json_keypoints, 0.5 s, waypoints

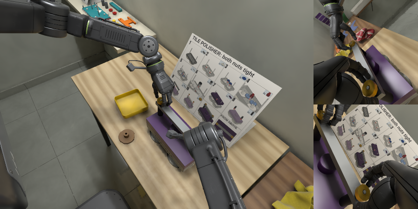R 496 -95 169, 0 -1 -100, 91 41 -1, 37, tips 12 15 104, 20 64 105, 5 64 106, -9 34 51, -18 33 46. L 505 116 170, 0 0 -100, 2 100 0, 36, tips 13 -15 104, 20 -63 105, 5 -64 105, -8 -34 51, -18 -34 46. Base. Camera 213 -239 724, 38 49 -79, 80 -60 0
{"right": {"points": [496.4, -93.8, 289.0, 470.2, -107.1, 169.2, 521.8, -83.6, 168.7], "thumb": [12.4, 14.8, 104.1], "index": [20.2, 63.7, 105.5], "middle": [5.4, 64.5, 105.5], "ring": [-8.7, 34.1, 50.6], "little": [-18.4, 32.9, 46.2]}, "left": {"points": [504.5, 115.9, 290.1, 505.2, 143.3, 170.0, 504.1, 87.7, 170.2], "thumb": [12.7, -15.1, 104.4], "index": [20.2, -63.1, 105.4], "middle": [5.5, -63.7, 105.3], "ring": [-8.5, -34.4, 51.4], "little": [-18.4, -34.0, 46.3]}, "base": [0.0, 0.0, 0.000]}

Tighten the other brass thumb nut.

{"right": {"points": [497.5, -96.8, 290.8, 477.1, -115.8, 170.7, 518.3, -77.1, 170.9], "thumb": [12.6, 14.4, 104.1], "index": [20.2, 64.4, 105.4], "middle": [5.4, 63.5, 105.5], "ring": [-8.7, 33.7, 54.7], "little": [-18.3, 33.1, 47.8]}, "left": {"points": [504.6, 116.2, 290.0, 505.2, 143.9, 169.9, 504.1, 87.5, 170.2], "thumb": [12.9, -14.5, 104.4], "index": [19.9, -63.2, 105.4], "middle": [5.4, -64.4, 105.3], "ring": [-8.5, -33.4, 54.4], "little": [-18.0, -33.0, 50.0]}, "base": [-0.1, 0.0, 0.000]}
